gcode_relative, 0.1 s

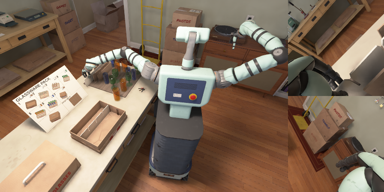R 430 -347 1154, 0 0 -100, 100 0 0, 81, tips 13 -10 103, 18 89 104, 3 90 105. L 250 807 864, 0 0 -100, -27 -96 0, 11, tips 13 -27 105, 18 -52 106, 3 -51 105. Base. Camera -794 130 1768, 69 11 -71, 15 -99 -1

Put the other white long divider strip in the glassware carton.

T2 G91 G1 X3.6 Y-1.1 Z0.1 A0.0 B0.0 C0.0 S11.6
